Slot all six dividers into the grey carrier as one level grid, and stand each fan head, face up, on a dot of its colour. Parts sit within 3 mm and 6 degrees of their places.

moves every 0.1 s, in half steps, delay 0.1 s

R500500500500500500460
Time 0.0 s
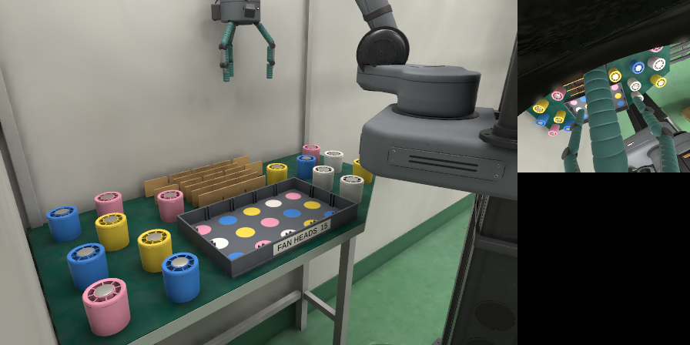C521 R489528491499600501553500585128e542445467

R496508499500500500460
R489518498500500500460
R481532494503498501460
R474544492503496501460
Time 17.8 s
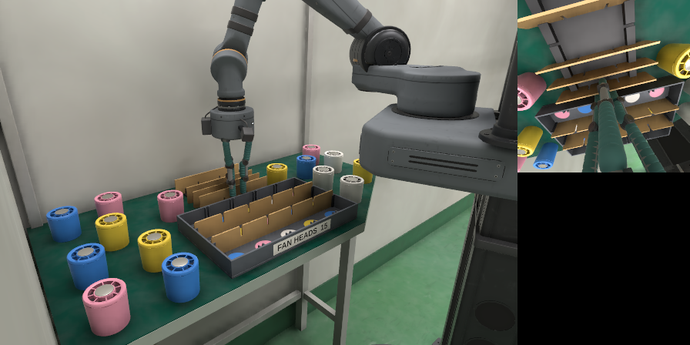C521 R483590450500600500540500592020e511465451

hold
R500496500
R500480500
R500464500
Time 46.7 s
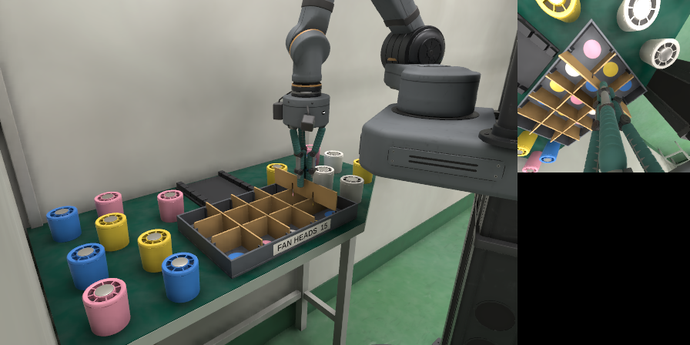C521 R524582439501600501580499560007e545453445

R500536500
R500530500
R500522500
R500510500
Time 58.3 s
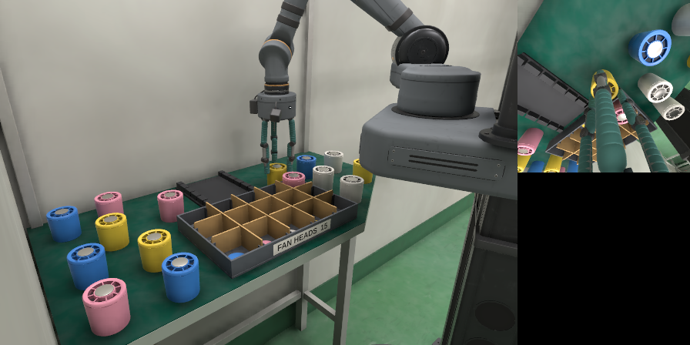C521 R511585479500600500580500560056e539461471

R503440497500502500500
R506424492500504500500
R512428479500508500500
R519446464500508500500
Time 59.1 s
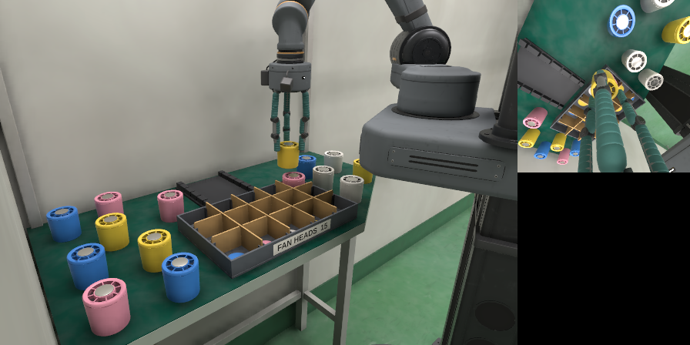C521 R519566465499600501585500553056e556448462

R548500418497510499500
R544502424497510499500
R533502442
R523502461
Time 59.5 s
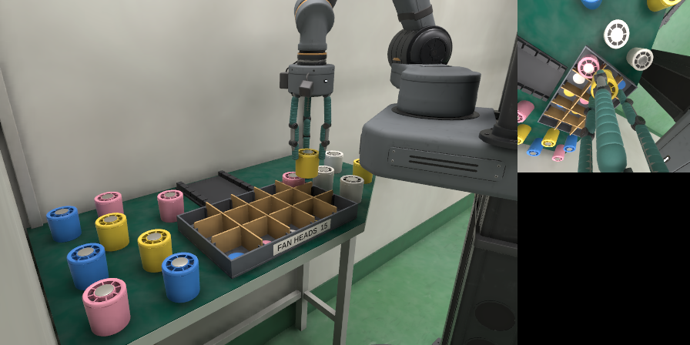C521 R528567448499600500589501546056e562445454

R510502480
hold
R500500500500502500500
hold
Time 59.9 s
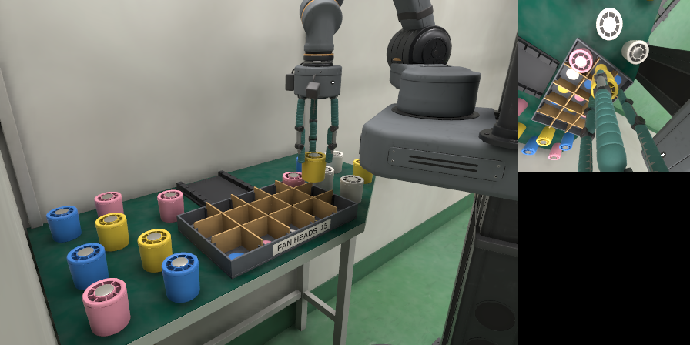C521 R530567444499600499589501546056e563445452

hold
R500520500
R499542498501500497500
R500560500e453534484
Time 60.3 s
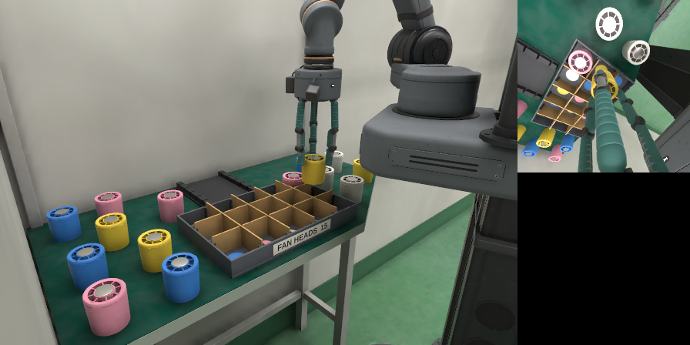C521 R531570444500600500589500545056e562445451

R498566501
R502560499
R500546500501500502500
R500524500
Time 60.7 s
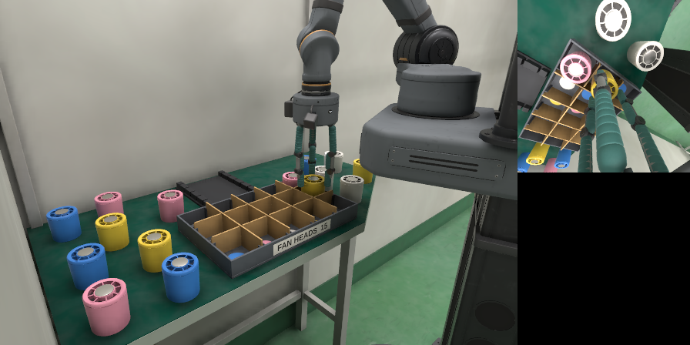C521 R530582444501600500589499545056e551453448

R500506500
hold
hold
R500500500500500500510
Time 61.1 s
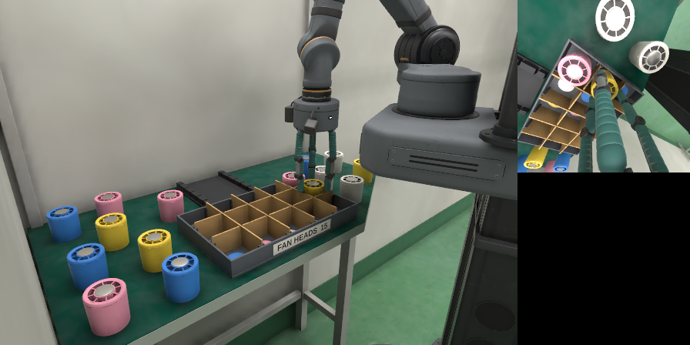C521 R530585444500600501589500545056e549455447

R500500500500500500508
hold
hold
R500498500
R500484500
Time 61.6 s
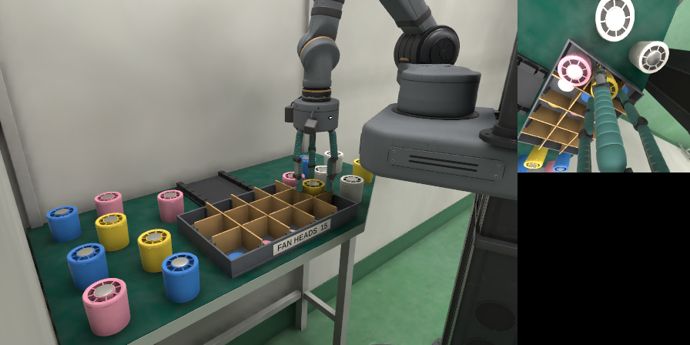C521 R530585444500600500589500545064e549455448

R501468504
R501462516
R501466535500500500508
R503474565e532490540
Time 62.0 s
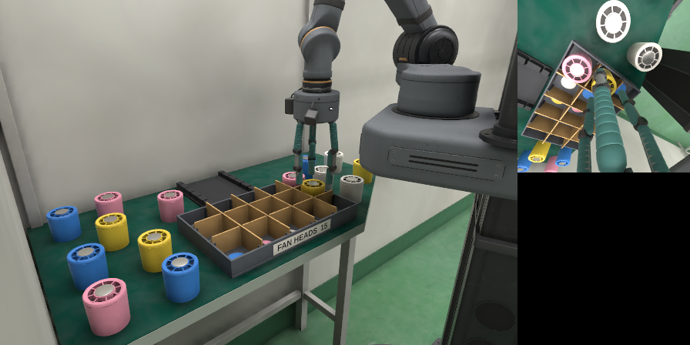C521 R531579446500600501589500545064e553451450

R507484589e536494549
R509492601500500500500
R507496603
R504500604
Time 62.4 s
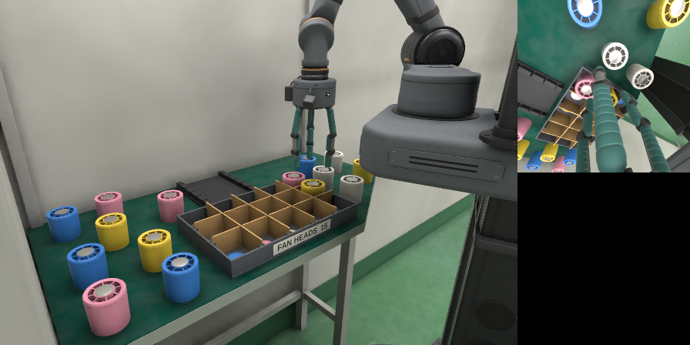C521 R532575463500600500589500545072e560450460

R505502604
R507506601
R507508595500500500500
R503512573
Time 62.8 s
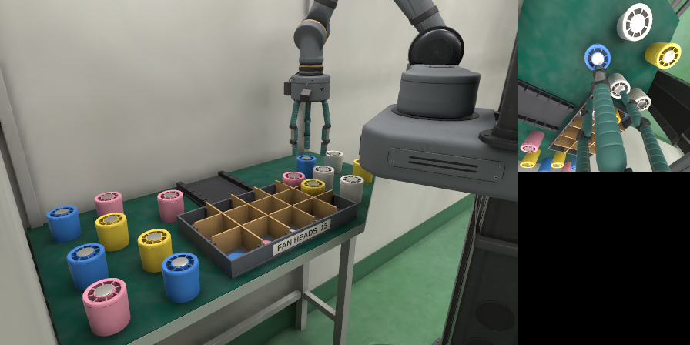C521 R533575485500600499589500545072e561452472

R501512546
R501508521
hold
hold
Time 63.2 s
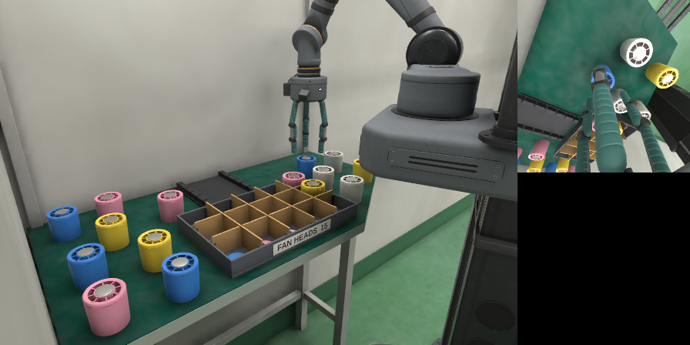C521 R534577496500600499589500545072e561455479

hold
R498516501
R498532501
R498538501
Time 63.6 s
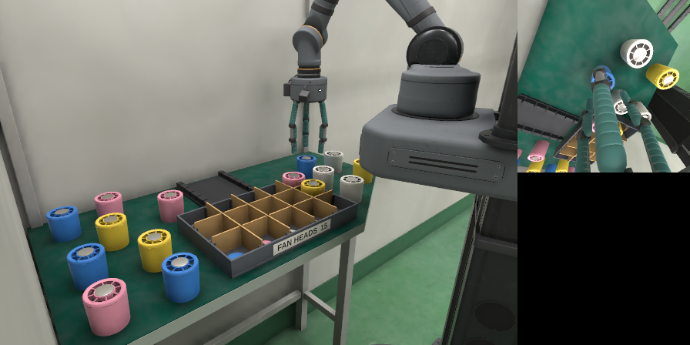C521 R534579496500600500589500545072e560455479

R498534501503500501479
R500522500
hold
hold
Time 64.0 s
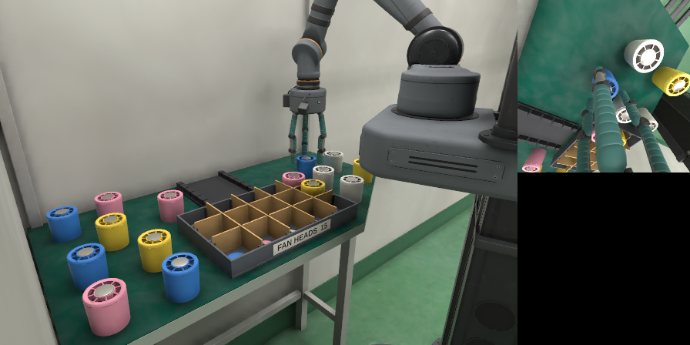C521 R534586496500600501589500545067e556459481

R500500500
hold
R500498500
R500484500500500500494
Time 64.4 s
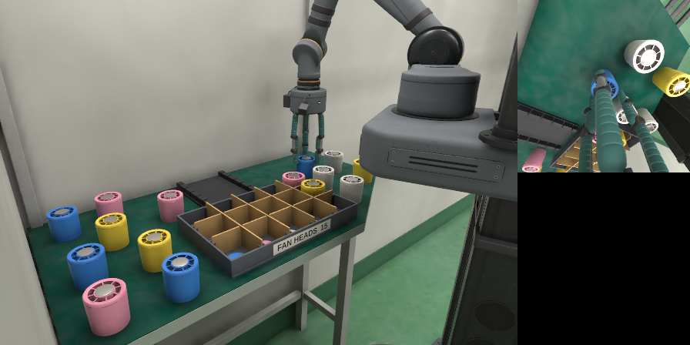C521 R534586496500600501589500545056e556459481

R499464498
R500446494
R502438487
R504442467
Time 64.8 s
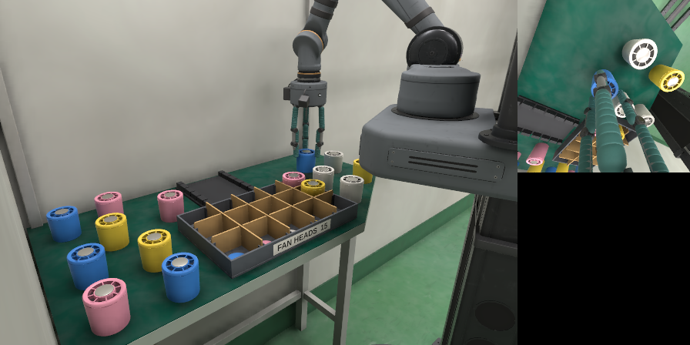C521 R534579495500600501589500545055e560455479

R505452447
R509464425
R510476410497500499500
R511486401e523484450
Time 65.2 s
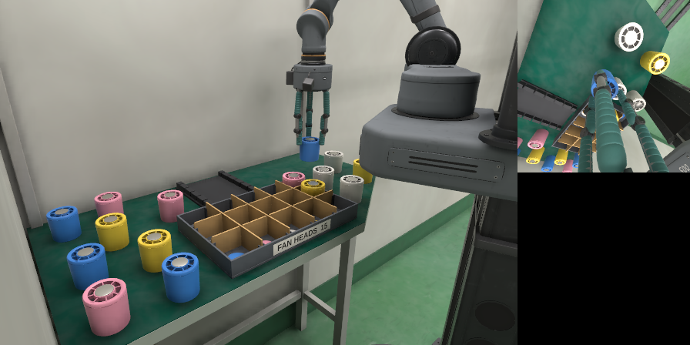C521 R535568485499600501589500545055e567447469

R512494399e524492452
R514500396e518498452
R512502397e511496456
R512502397
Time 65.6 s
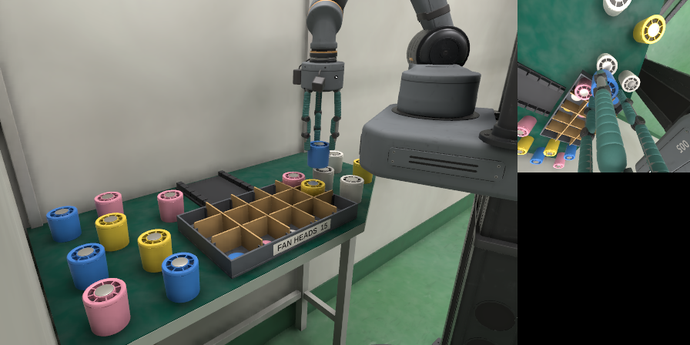C521 R537566464500600501589500545055e572445458

R510502398
R511500401496500501500
R509500408
R507502428
